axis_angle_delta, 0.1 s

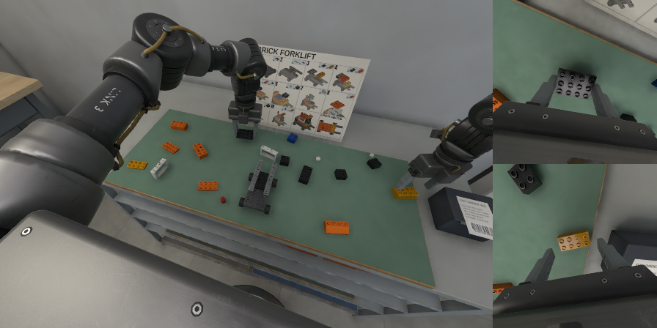R 591 -346 75, 0 0 -100, 34 -94 0, 78. L 659 216 59, 0 0 -100, 15 -99 0, 63. Base. Head 19 52. Camera 122 25 583, 58 20 -78, 33 -94 0

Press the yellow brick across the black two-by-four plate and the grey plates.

right position: -0.1 0.0 0.1; rotation: -0.45 -0.89 0.10 0.1
left position: -4.1 -1.9 2.4; rotation: -0.06 0.16 -0.98 1.5; gripper: 5.3
base: 0.0 0.0 0.0
